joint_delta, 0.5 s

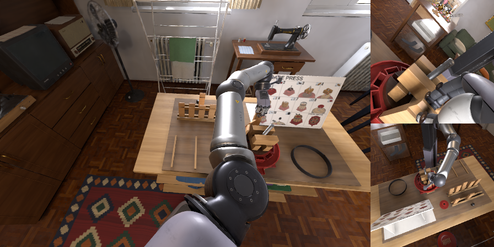R joints 96 50 -79 47 44 -108 134, 136 -615 200, -12 2 -99, -63 77 9, 4, tips 13 31 104, 20 47 105, 6 48 105, -8 30 53. Torso joints 820. Base. Head -46 53. Camera 102 -56 684, 42 -43 -80, -72 -70 0

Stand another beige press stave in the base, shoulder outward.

R536468484614518571442496t501512496i499493497m499494497r500500500 B500500500
